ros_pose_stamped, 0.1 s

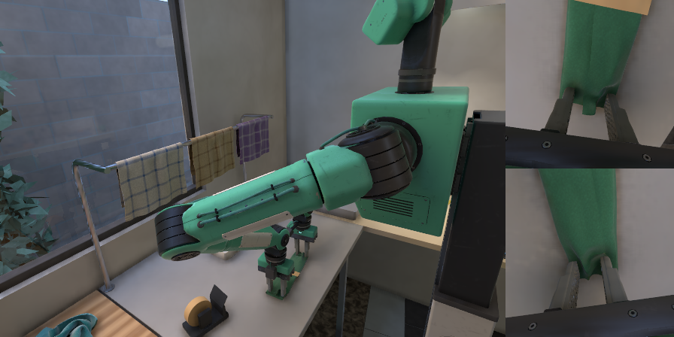R 381 -84 22, -1 -1 -100, 99 10 -1, 26. L 362 141 23, -1 0 -100, -100 -9 1, 37. Base. Camera -40 773 730, 56 -75 -34, -81 -58 -5
right_pose: {position: {x: 0.3810, y: -0.0841, z: 0.0223}, orientation: {x: -0.669, y: -0.743, z: 0.006, w: 0.002}}
right_gripper: {position: 0.0261}
left_pose: {position: {x: 0.3620, y: 0.1406, z: 0.0228}, orientation: {x: 0.740, y: -0.673, z: -0.006, w: 0.004}}
left_gripper: {position: 0.0365}
base: {forward: 0.0000, left: 0.0000, turn_left: 0.000}

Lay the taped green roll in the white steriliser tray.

right_pose: {position: {x: 0.3810, y: -0.0837, z: 0.0175}, orientation: {x: -0.670, y: -0.742, z: 0.006, w: 0.002}}
left_pose: {position: {x: 0.3618, y: 0.1403, z: 0.0174}, orientation: {x: 0.740, y: -0.673, z: -0.004, w: 0.000}}
left_gripper: {position: 0.0295}
base: {forward: -0.0001, left: 0.0000, turn_left: 0.000}
